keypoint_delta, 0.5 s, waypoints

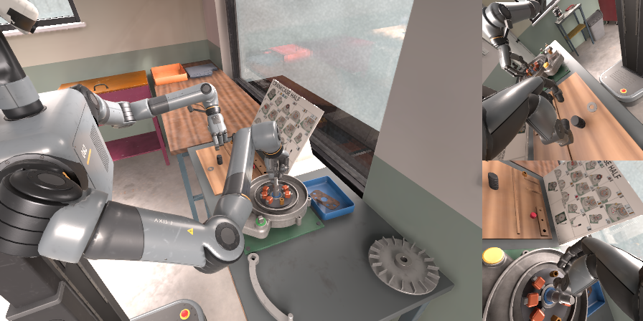R 72 583 708, 0 98 -19, 42 17 89, 20, tips 17 29 123, 25 66 125, 6 65 125, -13 40 66. L -150 599 964, -1 100 1, -36 -1 93, 21, tips 17 -20 108, 26 -72 109, 6 -44 75, -13 -40 67. Base. Camera 702, -5 58 82, 100 8 0

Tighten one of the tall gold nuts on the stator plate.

R498509501501499496505500504t500500500i500500500m500500500r500500499 L500500500498500504501500495t500500500i500500500m500500499r500500499 B500500500
